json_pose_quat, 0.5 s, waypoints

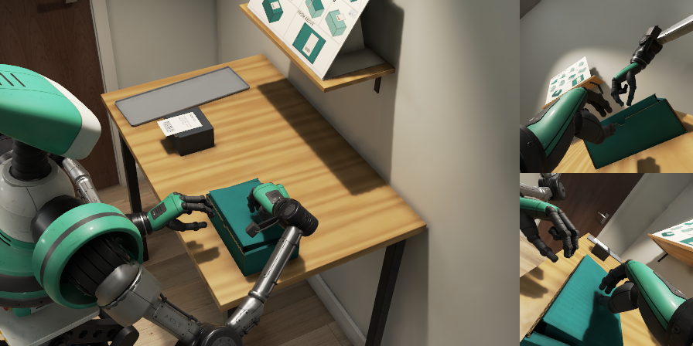R 515 -139 112, 11 41 -91, 24 87 43, 8, tips 18 34 125, 23 57 125, 6 57 125, -10 40 66, -21 39 60. L 407 -68 103, 78 -34 -52, -52 10 -85, 21, tips 15 -31 124, 23 -67 125, 6 -67 125, -10 -40 65, -21 -39 58. Base. Camera -249 -992 1255, 50 56 -66, 75 -66 2
{"right": {"position": [0.515, -0.139, 0.112], "rotation": [0.028, 0.129, 0.967, 0.216], "gripper": 0.008, "thumb": [0.018, 0.034, 0.125], "index": [0.023, 0.057, 0.125], "middle": [0.006, 0.057, 0.125], "ring": [-0.010, 0.040, 0.066], "little": [-0.021, 0.039, 0.060]}, "left": {"position": [0.407, -0.068, 0.103], "rotation": [0.245, -0.519, 0.701, -0.424], "gripper": 0.021, "thumb": [0.015, -0.031, 0.124], "index": [0.023, -0.067, 0.125], "middle": [0.006, -0.067, 0.125], "ring": [-0.010, -0.040, 0.065], "little": [-0.021, -0.039, 0.058]}, "base": [0.000, 0.000, 0.000]}

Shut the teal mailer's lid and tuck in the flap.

{"right": {"position": [0.511, -0.138, 0.091], "rotation": [0.028, 0.139, 0.971, 0.194], "gripper": 0.009, "thumb": [0.015, 0.033, 0.126], "middle": [0.006, 0.057, 0.126], "ring": [-0.010, 0.041, 0.067]}, "left": {"position": [0.446, 0.041, 0.124], "rotation": [0.267, -0.528, 0.690, -0.418], "gripper": 0.026, "thumb": [0.015, -0.026, 0.125], "index": [0.024, -0.067, 0.126], "middle": [0.006, -0.068, 0.126], "ring": [-0.010, -0.040, 0.066], "little": [-0.021, -0.039, 0.059]}}
